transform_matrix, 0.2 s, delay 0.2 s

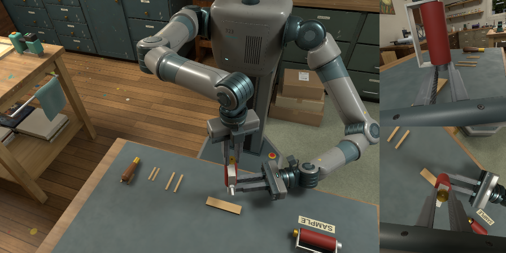R 648 106 237, -1 1 -100, -59 81 1, 22. L 640 110 84, 47 -89 -1, -89 -47 0, 21. Camera 1150 226 915, -62 -31 -72, -37 93 -7
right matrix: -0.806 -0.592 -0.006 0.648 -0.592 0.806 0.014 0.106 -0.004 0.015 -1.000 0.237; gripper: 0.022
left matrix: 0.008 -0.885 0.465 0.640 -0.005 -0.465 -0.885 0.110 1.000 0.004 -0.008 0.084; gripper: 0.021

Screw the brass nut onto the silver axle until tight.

right matrix: -0.806 -0.592 -0.017 0.645 -0.592 0.806 0.015 0.103 0.005 0.022 -1.000 0.226; gripper: 0.000
left matrix: 0.004 -0.885 0.465 0.640 -0.003 -0.465 -0.885 0.110 1.000 0.002 -0.005 0.085; gripper: 0.000
